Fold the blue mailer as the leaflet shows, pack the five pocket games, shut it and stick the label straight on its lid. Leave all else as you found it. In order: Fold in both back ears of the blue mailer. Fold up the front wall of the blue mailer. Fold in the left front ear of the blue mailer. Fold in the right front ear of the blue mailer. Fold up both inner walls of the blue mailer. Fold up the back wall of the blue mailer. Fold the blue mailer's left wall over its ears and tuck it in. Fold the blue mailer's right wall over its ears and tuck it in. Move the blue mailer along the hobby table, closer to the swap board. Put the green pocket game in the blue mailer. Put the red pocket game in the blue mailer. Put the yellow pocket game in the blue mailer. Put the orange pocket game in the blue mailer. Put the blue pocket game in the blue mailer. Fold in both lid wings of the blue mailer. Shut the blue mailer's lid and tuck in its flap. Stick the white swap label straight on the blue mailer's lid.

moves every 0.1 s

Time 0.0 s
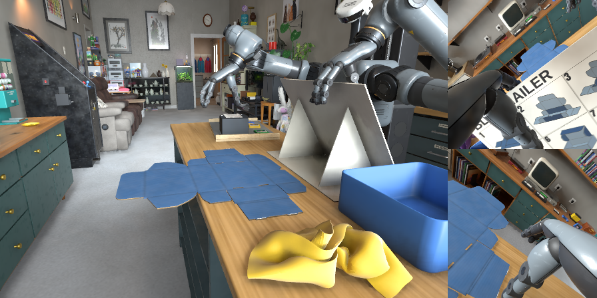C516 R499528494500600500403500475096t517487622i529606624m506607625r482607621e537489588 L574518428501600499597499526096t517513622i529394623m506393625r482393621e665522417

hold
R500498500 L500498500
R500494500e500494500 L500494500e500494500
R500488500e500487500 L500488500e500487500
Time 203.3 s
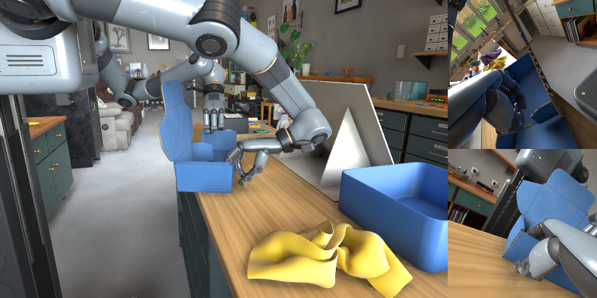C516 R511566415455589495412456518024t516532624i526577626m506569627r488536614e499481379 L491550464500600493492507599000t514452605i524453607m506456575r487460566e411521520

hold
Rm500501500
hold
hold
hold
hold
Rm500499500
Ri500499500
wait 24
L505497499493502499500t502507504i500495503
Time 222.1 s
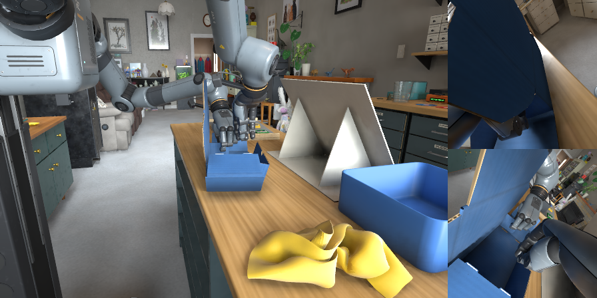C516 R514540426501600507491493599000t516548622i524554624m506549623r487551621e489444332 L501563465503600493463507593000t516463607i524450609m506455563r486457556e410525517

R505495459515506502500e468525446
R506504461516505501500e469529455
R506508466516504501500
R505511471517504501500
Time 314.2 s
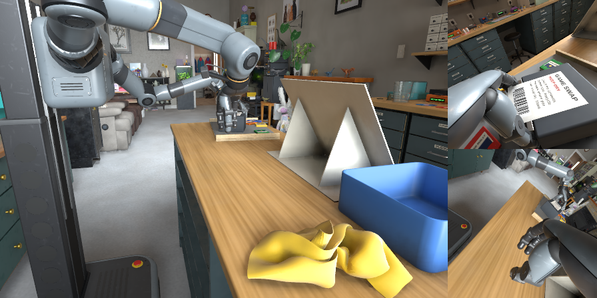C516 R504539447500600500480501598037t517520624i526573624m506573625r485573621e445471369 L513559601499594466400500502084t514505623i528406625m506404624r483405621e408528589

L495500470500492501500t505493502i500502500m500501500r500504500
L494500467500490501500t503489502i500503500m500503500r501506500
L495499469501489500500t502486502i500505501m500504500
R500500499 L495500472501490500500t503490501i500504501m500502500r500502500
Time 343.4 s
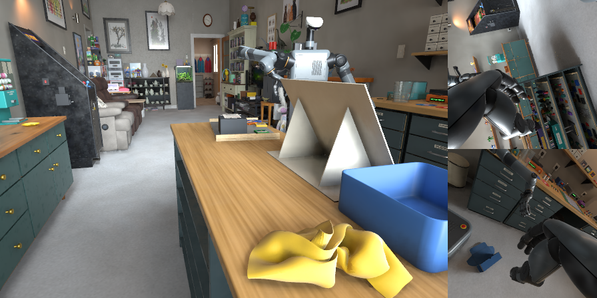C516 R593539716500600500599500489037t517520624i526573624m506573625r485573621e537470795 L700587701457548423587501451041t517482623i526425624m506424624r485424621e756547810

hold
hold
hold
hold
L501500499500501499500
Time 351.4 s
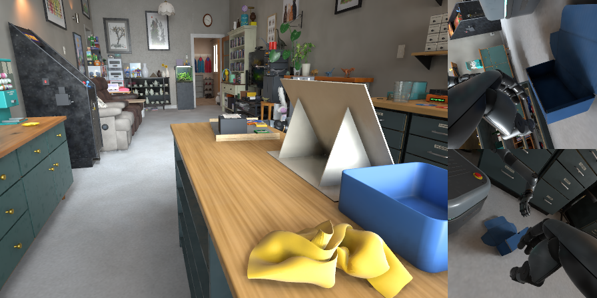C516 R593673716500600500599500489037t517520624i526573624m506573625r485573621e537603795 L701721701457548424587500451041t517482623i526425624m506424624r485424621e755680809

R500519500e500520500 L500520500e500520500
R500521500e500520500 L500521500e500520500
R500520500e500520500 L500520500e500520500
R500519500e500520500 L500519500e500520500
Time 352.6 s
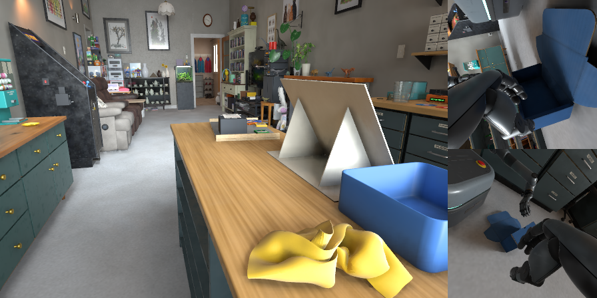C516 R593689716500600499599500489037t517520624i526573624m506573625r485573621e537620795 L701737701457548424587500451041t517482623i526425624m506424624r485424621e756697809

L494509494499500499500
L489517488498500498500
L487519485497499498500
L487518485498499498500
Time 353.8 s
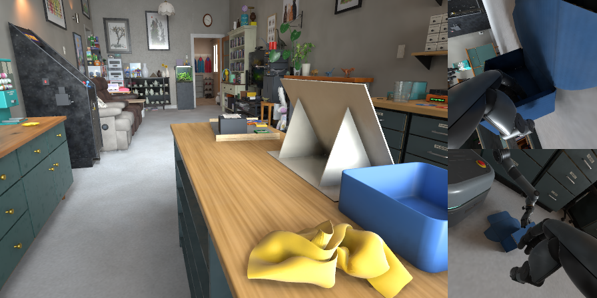C516 R593689716500600499599500489037t517520624i526573624m506573625r485573621e537620795 L688753683459546421587494451041t517482623i526425624m506424624r485424621e743700790

hold
hold
Lt500495500i500504500m500504500r500505500
hold
Li500504500m500504500r500505500
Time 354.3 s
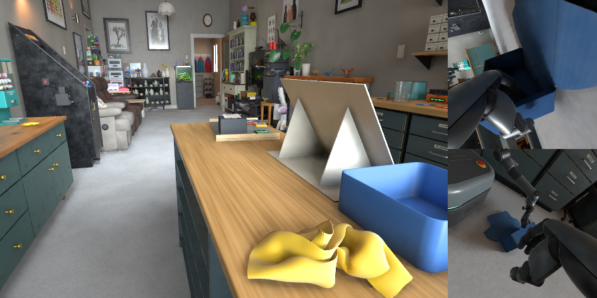C516 R593689716500600500599500489037t517520624i526573624m506573625r485573621e537620795 L688753683459546421587494451035t517479623i526427624m506427624r485427621e743700790

Lt500497500i500504500m500504500r500505500
Lt500497500i500504500m500504500r500505500
Li500504500m500504500r500505500
Lt500497500i500504500m500504500r500505500
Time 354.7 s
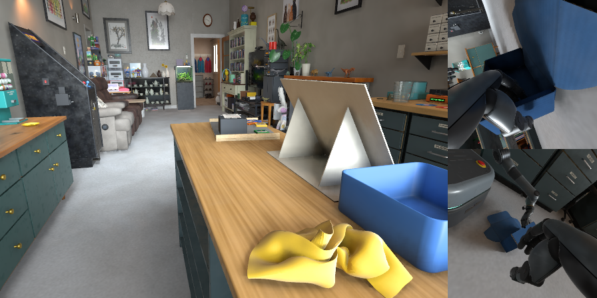C516 R593689716500600500599500489037t517520624i526573624m506573625r485573621e537620795 L688753683459546421587494451027t517475623i525432624m506431624r486433621e743700790

Lt500497500i500504500m500504500r500505500
Lt500497500i500504500m500504500r500505500
Lt500497500i500504500m500504500r500505500
Lt500497500i500504500m500504500r500505500
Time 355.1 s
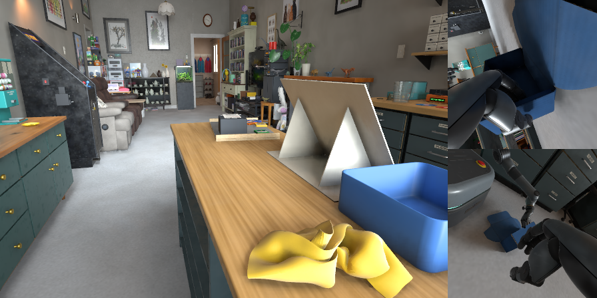C516 R593689716500600500599500489037t517520624i526573624m506573625r485573621e537620795 L688753683459546421587494451020t517472623i525437625m506436624r486439621e743700790

Lt500496500i500505500m500504500r500505500
Lt500496500i500505500m500504500r500505500
Lt500496500i500505500m500504500r501506500
Lt500496500i500505500m500504500r500501500
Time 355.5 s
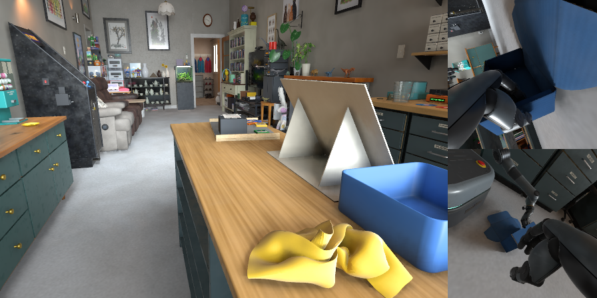C516 R593689716500600500599500489037t517520624i526573624m506573625r485573621e537620795 L688753683459546421587494451011t517469624i524442625m506441624r487444622e743700790

Lt500501500i500505500m500504500r500500499
Li500505500m500504501
Li500501500m500504501
Lt500497500i500502500m500500499
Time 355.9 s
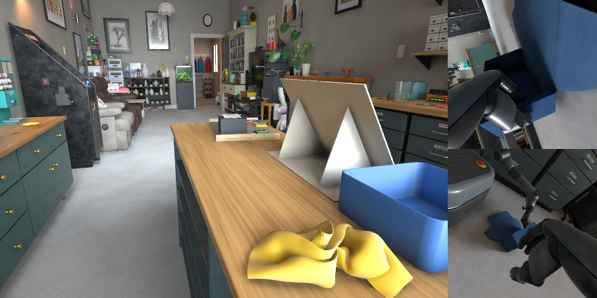C516 R593689716500600500599500489037t517520624i526573624m506573625r485573621e537620795 L688753683459546421587494451009t517471624i524446625m506445625r487444621e743700790

Lt501481494i499509496m500503497r500502499
Lt504467486i499518491m500507495r500504499
L500498500t506459479i498524487m500511494r500505498
L500494500t506461480
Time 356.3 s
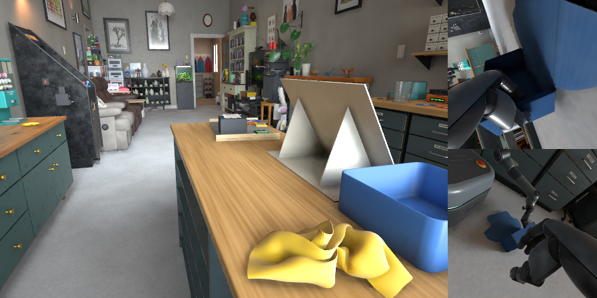C516 R593689716500600500599500489037t517520624i526573624m506573625r485573621e537620795 L688753683459546421587494451004t517466623i524447625m506445624r487445621e743700790

L500489500r500505498
L500483500
L500479500
L500475500
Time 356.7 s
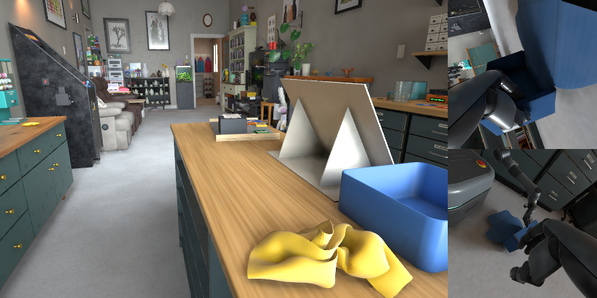C516 R593689716500600500599500489037t517520624i526573624m506573625r485573621e537620795 L688746683460546421587493451003t516466623i524447625m506445624r487445621e745700791

L500480500
L499490500
hold
hold
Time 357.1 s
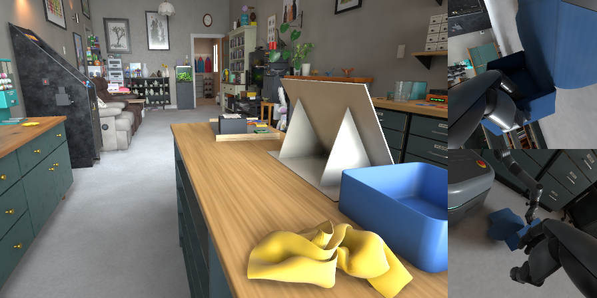C516 R593689716500600500599500489037t517520624i526573624m506573625r485573621e537620795 L688741683460546421587493451003t516466623i524447625m506445624r487445621e747699791

hold
R500499500 L500499500
R500497500 L500497500
R500493500e500493500 L500493500e501493500
R500490500e500489500 L501490500e500488500
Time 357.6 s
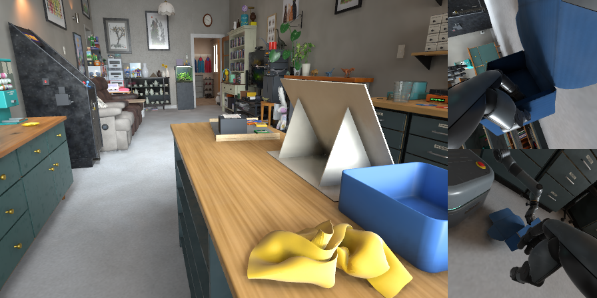C516 R593687716500600499599500489037t517520624i526573624m506573625r485573621e537619795 L688739683460546421587493451003t516466623i524447625m506445624r487445621e747698792

R500487500e500486500 L500487500e499486500
R500485501e500484500 L500485500i498525487m500511495r500506497e500484500
R500481500e500481500 L500481500e500481500
R500479500e500479500 L500478500e500479500
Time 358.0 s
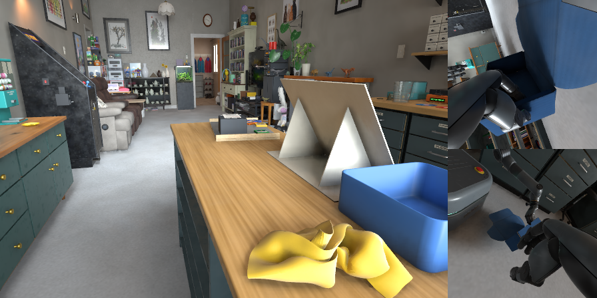C516 R593680716500600499599500489037t517520624i526573624m506573625r485573621e537612795 L688731683460546421587493451003t516466623i524447625m506446624r487445620e747691791

R500476500e500478501 L500476500e501479500
R500474500e500478501 L500474500e502479500
R500476500e500479501 L500476500e501480500
R500480500e500480500 L500479501e500480500
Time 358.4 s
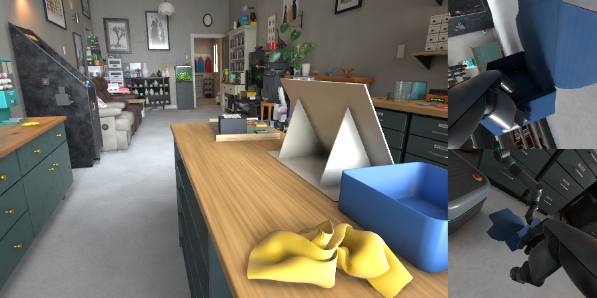C516 R593669716500600500599500489037t517520624i526573624m506573625r485573621e537602795 L688721683460546421587493451003t516466623i524447625m506446624r487445620e748682791

R500481500e500480500 L500481501e499480500
R500480500e500480500 L500480500e499479500
R500478500e500479500 L500478500e500479499
R500479500e500479500 L500479500e500479499
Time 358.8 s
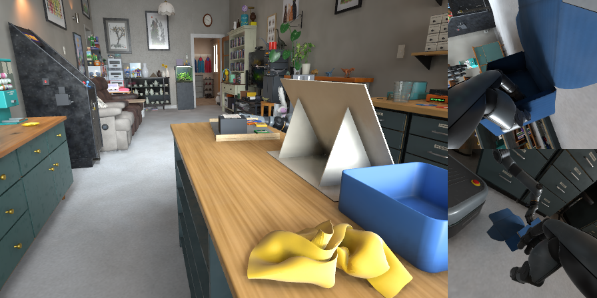C516 R593660716500600500599500489037t517520624i526573624m506573625r485573621e537593795 L688712683460546421587493451003t516466623i524447625m506446624r487445620e748673792

R500479500e500479500 L500479500e500479499
R500479500e500479500 L500478500e500479499
R500479500e500479500 L500479500t508462480m500510495e500479500
R500479500e500479500 L500479500e500479500
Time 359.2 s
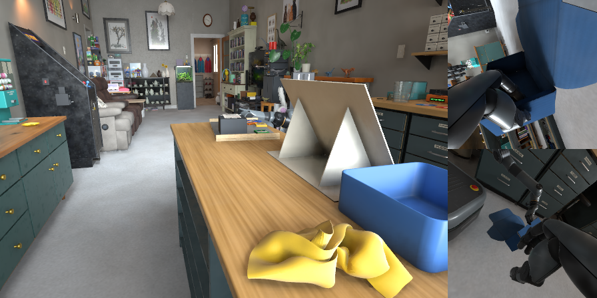C516 R593652716500600500599500489037t517520624i526573624m506573625r485573621e537584795 L688703683460546421587493451003t517466623i524447625m506446624r487445620e748663792

R500480500e500479500 L500479500e500479500
R500479500e500479500 L500478500e500479500
R500479500e500479500 L500479500e500479500
R500480500e500480500 L500480500e500479500
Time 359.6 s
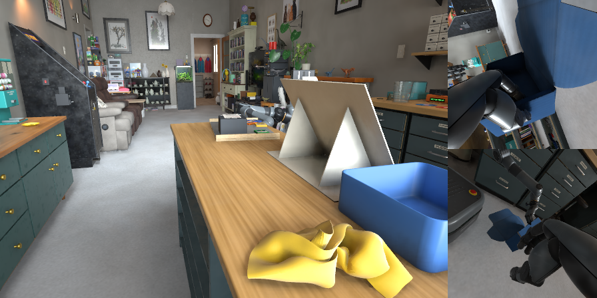C516 R593643716500600499599500489037t517520624i526573624m506573625r485573621e537575795 L688694683460546421587493451003t517466623i524446625m506446624r487445620e748654792

R500479500e500479500 L500479500e500479500
R500479500e500479500 L500479500e500479500
R500479501e500479500 L500479500e500479500
R500479501e500479500 L500478500e500479500
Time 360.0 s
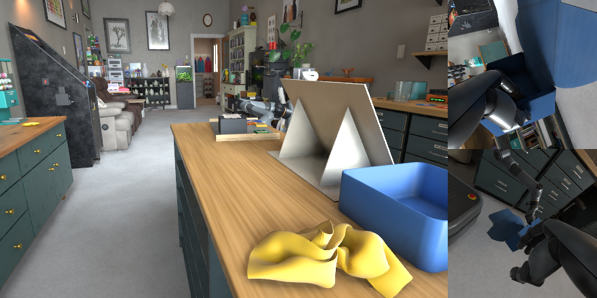C516 R593634716500600500599500489037t517520624i526573624m506573625r485573621e537565795 L688685683460546421587493451003t517466623i524446625m506446624r487445620e748645792

R500479500e500479500 L500479500e500479500
R500478500e500479500 L500479500e500479500
R500479500e500480500 L500480500e500480500
R500481500e500481500 L500480500e499480500
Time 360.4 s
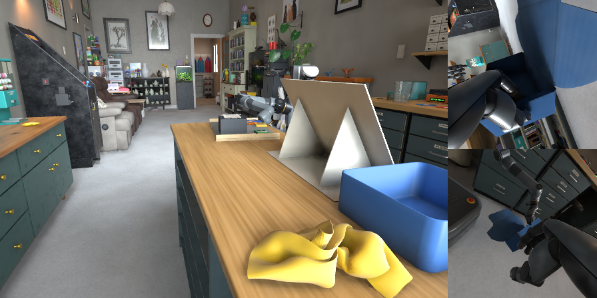C516 R593623716500600500599500489037t517520624i526573624m506573625r485573621e537556795 L688675683460546421587493451003t517466623i524446625m506446624r487445620e748636791

R500480500e500480500 L500480501e499480500
R500479500e500479500 L500479501e500479500
R500478500e500479500 L500478500t507463481i498526486e500479500
R500479500e500479500 L500479500e500479499
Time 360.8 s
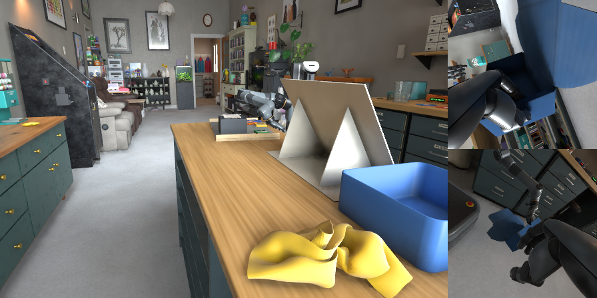C516 R593614716500600500599500489037t517520624i526573624m506573625r485573621e537547795 L688666683460546421587493451003t517466623i524446625m506446624r487445620e747627792

R500479500e500479500 L500478500e500479499
R500478500e500478500 L500478500e500479500
R500478500e500479500 L500478500e500479500
R500479500e500479500 L500480500e500479500
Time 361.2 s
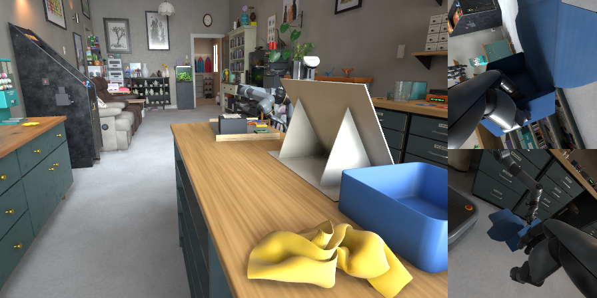C516 R593605716500600500599500489037t517520624i526573624m506573625r485573621e537538795 L688656683460546421587493451003t517466623i524446625m506446624r487445620e747617792

R500480500e500479500 L500480500e500479500
R500479500e500479500 L500479500e500479500
R500479500e500479500 L500478500e500479500
R500480500e500480500 L500479500e500479500
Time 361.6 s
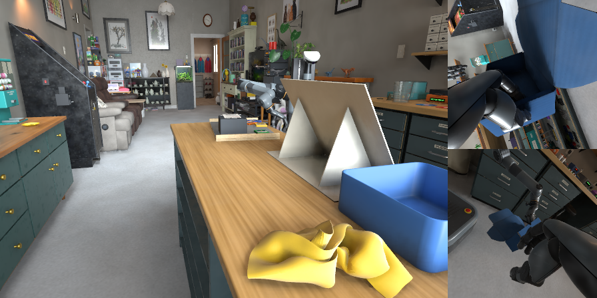C516 R593596716500600499599500489037t517520624i526573624m506573625r485573621e537529795 L688647683460546421587493451003t517466623i524446625m506446624r487445620e747608792

R500483500e500481500 L500482500e499480500
R500486501e500482499 L500486500e498481500
R501489500e500486499 L500489500e499486500
R501492500e500492500 L500492500e500492500
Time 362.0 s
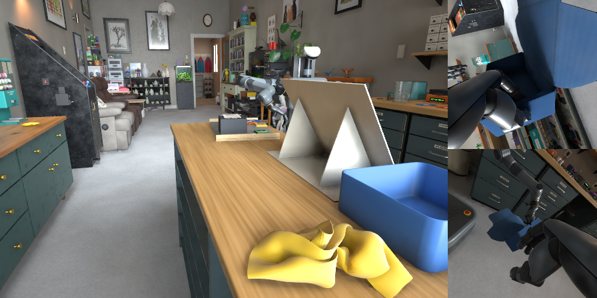C516 R593590716500600499599500489037t517520624i526573624m506573625r485573621e537521795 L688642683460546421587493451003t517466623i524446625m506446624r487445620e747600791

R500495500e500496500 Le500496500
hold
hold
hold
L500498501t506463481m500509496
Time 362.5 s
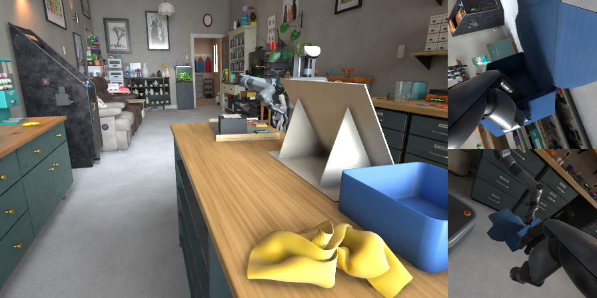C516 R593589716500600500599500489037t517520624i526573624m506573625r485573621e537520795 L688641683460546421587493451003t517466623i524446625m506446624r487445620e747599791

R500496500e500497500 L500495501e500497500
R500492500e500492500 L501491500e500492500
R500488501e500488500 L500488500e500488499
R500484501e500484500 L500485500e500484499
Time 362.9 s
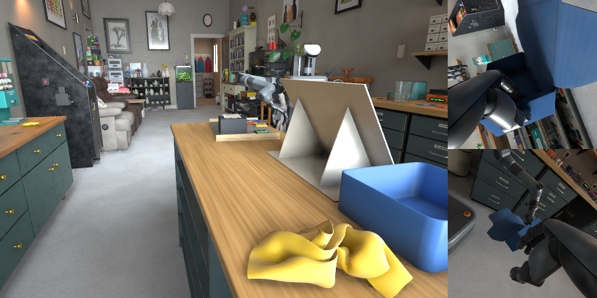C516 R593587716500600500599500489037t517520624i526573624m506573625r485573621e537517795 L688638683460546421587493451003t517466623i524446625m506446624r487445620e747596792

R500481500e500481500 L500480500e500481500
R500477500e500479500 L500477500e501479500
R500474500e500478501 L500474500e501479500
R500475500e500478501 L500475500e501479500
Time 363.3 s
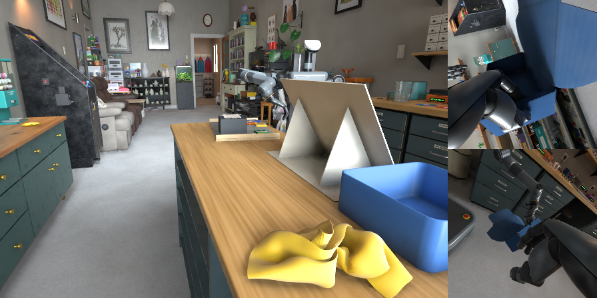C516 R593576716500600500599500489037t517520624i526573624m506573625r485573621e537508795 L688628683460546421587493451003t517466623i524446625m506446624r487445620e747587792

R500477500e500479500 L500477501e501479500
R500479500e500479500 L500479500e500479500
R500479500e500479500 L500479500e500479500
R500479500e500479500 L500479500e500479500
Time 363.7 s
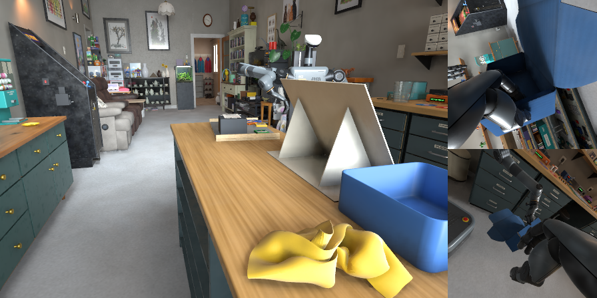C516 R593567716500600499599500489037t517520624i526573624m506573625r485573621e537499795 L688618683460546421587493451003t517466623i524446625m506446624r487445620e748578792

R500479500e500479500 L500478500e500479500
R500480500e500479500 L500479500e499479500
R500479500e500479500 L500479500e500479500
R500480501e500480500 L500480500e500480500
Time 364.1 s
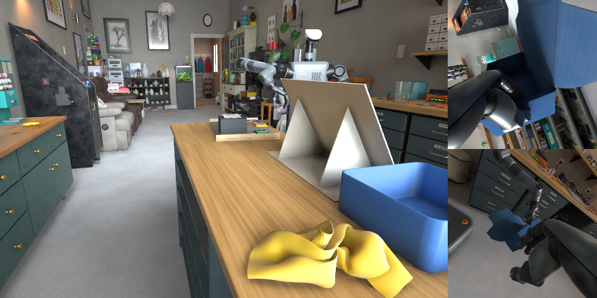C516 R593557716500600499599500489037t517520624i526573624m506573625r485573621e537489795 L688609683460546421587493451003t517466623i524446625m506446624r487445620e748569792

R500480500e500480500 L500480500t507463481i498527485e500480500
R500479500e500480500 L500479501e500480500
R500479500e500480500 L500479500e500480500
R500481501e500480500 L500480500e500480500
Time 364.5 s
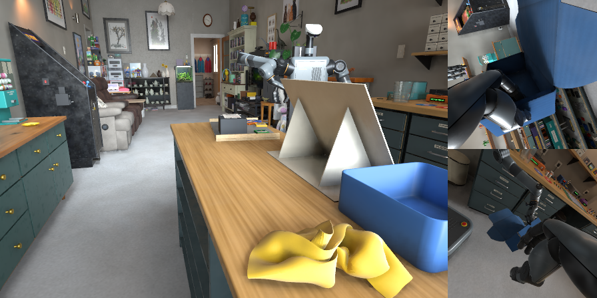C516 R593549716500600500599500489037t517520624i526573624m506573625r485573621e537481795 L688600683460546421587493451003t517466623i524447625m506446624r487445620e748560792

R500479500e500480500 L500479500e500480500
R500480500e500480500 L500480501e500480500
R500480500e500480500 L501480500e500480500
R500480500e500480500 L500480500e500480499
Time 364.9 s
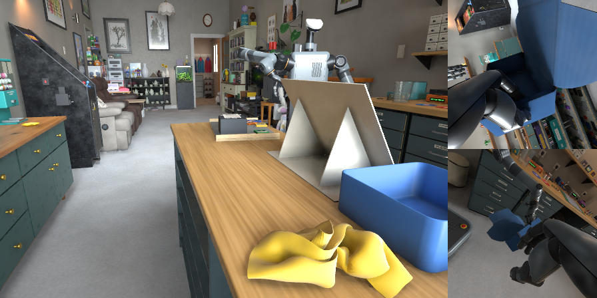C516 R593540716500600499599500489037t517520624i526573624m506573625r485573621e537472795 L688591683460546421587493451003t517466623i524446625m506446624r487445620e748551792

R500480500e500480500 L500480500e500480500
R500480500e500480500 L500480500e500480500
R500480500e500480500 L500480500e500480500
R500480501e500480500 L500479500e500480500
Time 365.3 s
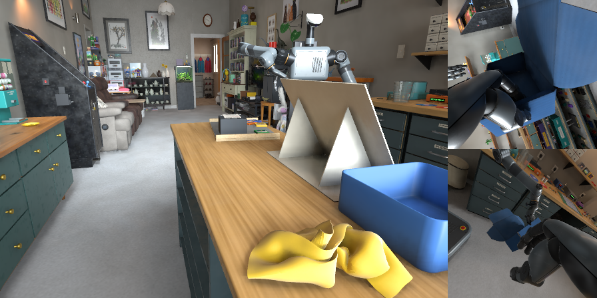C516 R593532716500600499599500489037t517520624i526573624m506573625r485573621e537463795 L688584683460546421587493451003t517466623i524446625m506446624r487445620e748542792

R500480501e500480500 L500479501e500480500
R500480500e500480500 L500480501e500480500
R500479500e500480500 L500480500e500480500
R500480500e500480500 L500480500e500480499
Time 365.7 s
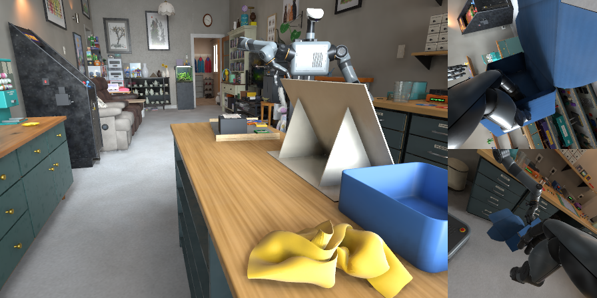C516 R593523716500600499599500489037t517520624i526573624m506573625r485573621e537454795 L688575683460546421587493451003t517466623i524446625m506446624r487445620e748534792

R500482500e500481500 L500481500e499480499
R501484500e500481499 L500484500e498480499
R500488500e500484499 L500488500e498483499
R500492500e500490500 L500492500e499490500
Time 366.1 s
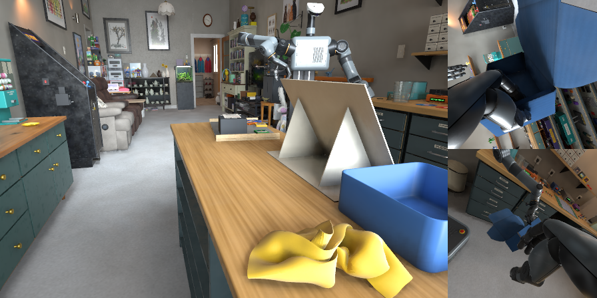C516 R593515716500600499599500489037t517520624i526573624m506573625r485573621e537446795 L688567683460546421587493451003t517466623i524446625m506446624r487445620e747525791

hold
hold
hold
hold
L501497501508498499500
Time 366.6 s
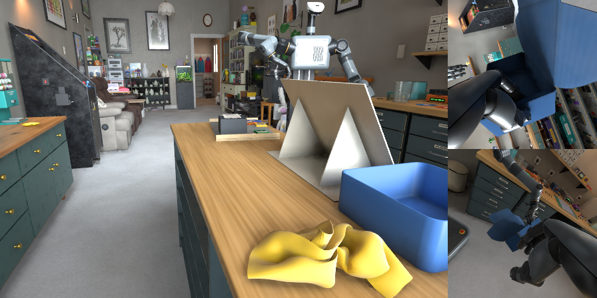C516 R593515716500600499599500489037t517520624i526573624m506573625r485573621e537445795 L688566683460546421587493451003t517466623i524446625m506446624r487445620e747524791

L501496502515496497500
R500499500 L501495503517495496500
L500495505518495496500
L500494506518495496500
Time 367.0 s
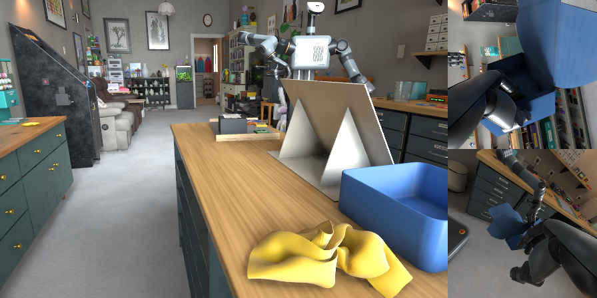C516 R593514716500600500599500489037t517520624i526573624m506573625r485573621e537445795 L689565685468566432590500457003t517466623i524446625m506446624r487445620e749522788

L501493507517495496500
L500491508517495496500
L501491509518495496500
L501489509518495496500
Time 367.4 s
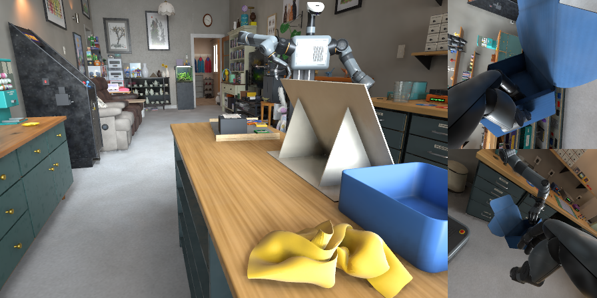C516 R593514716500600499599500489037t517520624i526573624m506573625r485573621e537445795 L690562689477584450593504465003t517466623i524446625m506446624r487445620e751520784

L500488510517495496500
L499487511517495496500
L500486512518495496500
L499484512518495496500e497495489
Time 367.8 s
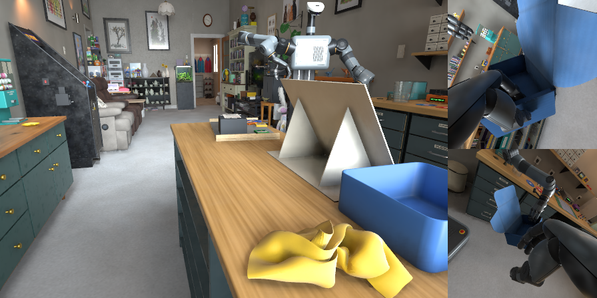C516 R593514716500600500599500489037t517520624i526573624m506573625r485573621e537445795 L690557694486595472596506473003t517466623i524446625m506446624r487446620e752517779

L499483512517495496500
L498481512517495496500
L498480513518495496500
L498478513518495497500
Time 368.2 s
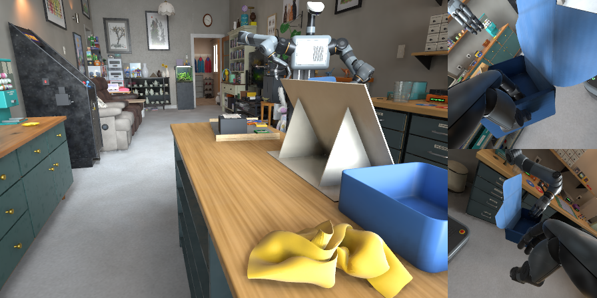C516 R593514716500600500599500489037t517520624i526573624m506573625r485573621e537445795 L689550701494600497598505483003t517465623i524446625m506446624r487446620e750515773

L498477513517495497500
L497476513517495496500t506464482i498528484m500508496
L496474513518495496500
L496472512518495496500e503487485
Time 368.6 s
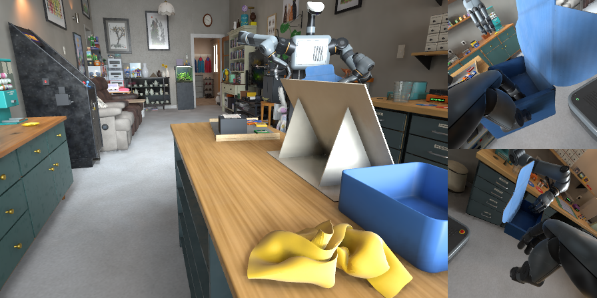C516 R593514716500600500599500489037t517520624i526573624m506573625r485573621e537445795 L688539707499597523600503492003t518466623i524446625m506446624r487446620e749512768

L496474511516495496500e510481484
L498484507510497498500e508486490
L500494503504499500500
hold
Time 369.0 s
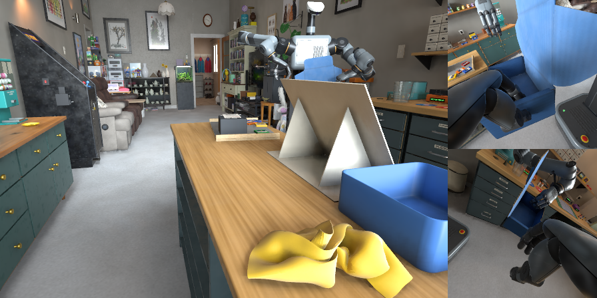C516 R593514716500600500599500489037t517520624i526573624m506573625r485573621e537445795 L687532711502593538600500497003t518466623i524446625m506446624r487446620e752507764

hold
R519503497500498498500
R539506493500496495500
R546508491500495494500 L500500499
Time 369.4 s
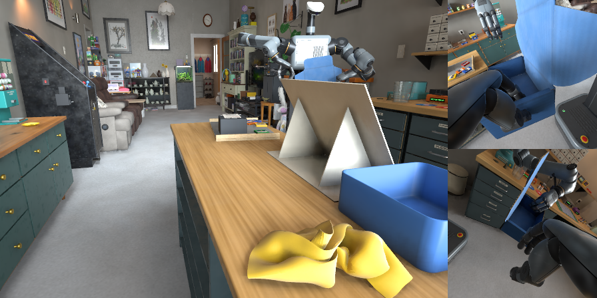C516 R601516715504600500600496492037t517520624i526573624m506573625r485573621e538449790 L687531711502593538600500497003t518466623i524446625m506446624r487446620e752507764

R546508492499496494500
R545509493499496495500
R544510494499496495500
R541515494499497496500e512520475
